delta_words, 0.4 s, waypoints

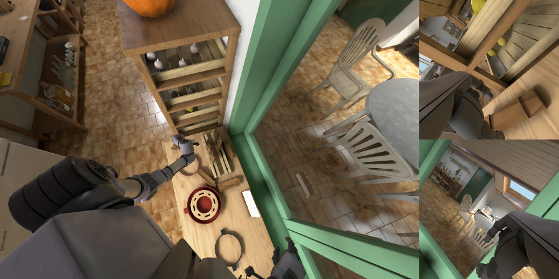R 287 663 -176, 37 88 30, 69 -47 55, 24, tips 15 20 124, 23 73 125, 5 44 75, -11 40 66, -27 38 60. L -211 956 358, -25 97 -6, 42 5 -91, 40, tips 15 -9 124, 24 -84 126, 5 -44 74, -11 -40 66, -27 -38 59. Base. Head 43 68. Camera 1011, 0 93 38, 100 0 0

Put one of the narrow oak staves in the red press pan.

R open 1t499500500i500500500m500499500r500501500l500500500 L left 1 down 31 near 1 cw 1 close 8t500495500i499503500m500500500r500500500l500500500
